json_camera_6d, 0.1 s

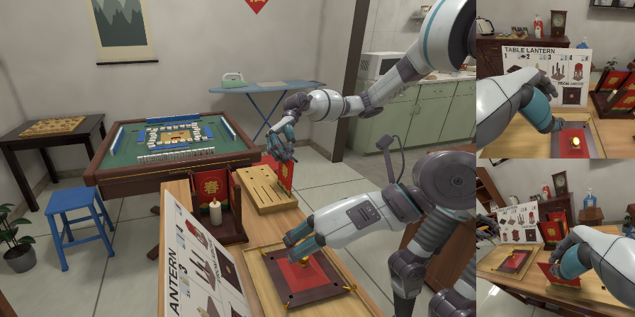R 173 -6 911, 20 93 -31, -96 13 -23, 0, tips 21 49 153, 34 67 155, 9 69 154. L 140 160 503, -25 55 80, 87 -23 43, 57, tips 22 -20 153, 30 -97 154, 5 -97 154. Camera 576, -3 -90 -44
{"right": {"position": [0.173, -0.006, 0.911], "rotation": [0.175, -0.343, -0.923, -0.964, 0.132, -0.232], "gripper": 0.000, "thumb": [0.021, 0.049, 0.153], "index": [0.034, 0.067, 0.155], "middle": [0.009, 0.069, 0.154]}, "left": {"position": [0.140, 0.160, 0.503], "rotation": [-0.419, -0.803, 0.424, 0.874, -0.230, 0.428], "gripper": 0.057, "thumb": [0.022, -0.020, 0.153], "index": [0.030, -0.097, 0.154], "middle": [0.005, -0.097, 0.154]}}

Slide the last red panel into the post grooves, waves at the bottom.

{"right": {"position": [0.173, -0.032, 0.898], "rotation": [0.176, -0.343, -0.923, -0.963, 0.132, -0.233], "gripper": 0.001, "thumb": [0.022, 0.058, 0.150], "index": [0.033, 0.062, 0.153], "middle": [0.008, 0.066, 0.153]}, "left": {"position": [0.141, 0.160, 0.503], "rotation": [-0.419, -0.803, 0.424, 0.874, -0.230, 0.428], "gripper": 0.057, "thumb": [0.022, -0.019, 0.153], "index": [0.030, -0.096, 0.154], "middle": [0.005, -0.097, 0.154]}}
